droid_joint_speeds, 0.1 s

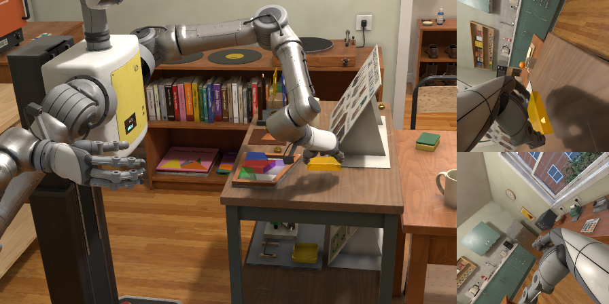R joints -30 33 81 139 -88 61 -102, 297 -466 344, 83 55 -10, 55 -84 -3, 104, tips 9 -10 133, 25 112 135, 7 113 135, -11 113 131. L joints 97 30 -104 89 -122 93 -100, 633 137 51, -6 61 -79, -99 -15 -5, 49, tips 11 -6 134, 17 -95 136, 7 -47 70, -11 -45 61. Torso joints 706. Base. Camera 716 -1454 827, -20 88 -42, 98 20 -5

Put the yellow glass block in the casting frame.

[0.00, 0.00, 0.00, 0.01, 0.00, 0.00, 0.00, 0.00, 0.000, 0.000, 0.000, 0.000, 0.000, 0.000, 0.000, 0.000, 0.000, 0.000, 0.000, 0.000, 0.03, -0.06, 0.11, -0.27, 0.37, 0.40, 0.22, 0.67, 0.000, 0.012, 0.000, -0.002, -0.010, 0.000, 0.000, 0.000, -0.009, 0.000, -0.021, -0.007, 0.001, 0.000, 0.000, 0.00]
